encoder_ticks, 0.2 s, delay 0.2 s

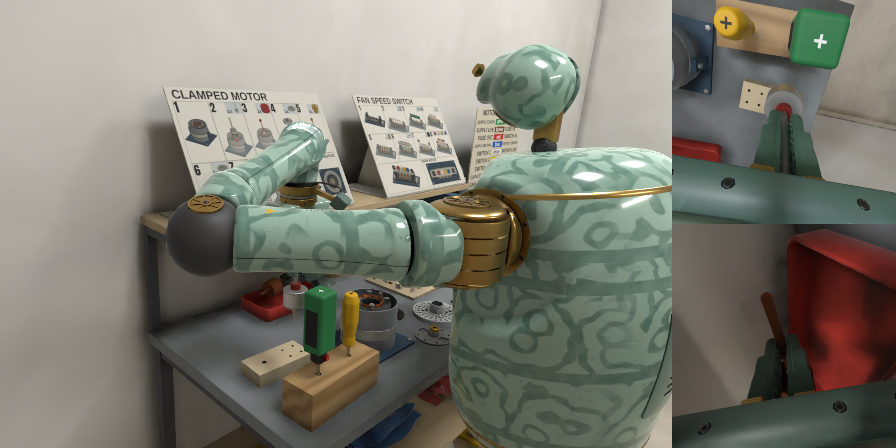R joints 48 7 -46 75 17 -45 -49, 685 -4 64, 82 36 -44, -41 -18 -90, 7. L joints 98 57 -73 126 148 -131 -62, 391 236 240, -1 0 -100, 1 100 0, 8. Torso joints 293. Base. Camera -194 779 548, 65 -71 -27, -73 -68 5
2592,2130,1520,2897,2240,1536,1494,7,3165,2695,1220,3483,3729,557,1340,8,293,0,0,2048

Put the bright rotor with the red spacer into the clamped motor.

2600,2127,1519,2884,2263,1526,1494,0,3167,2695,1220,3484,3731,556,1341,0,293,0,0,2048
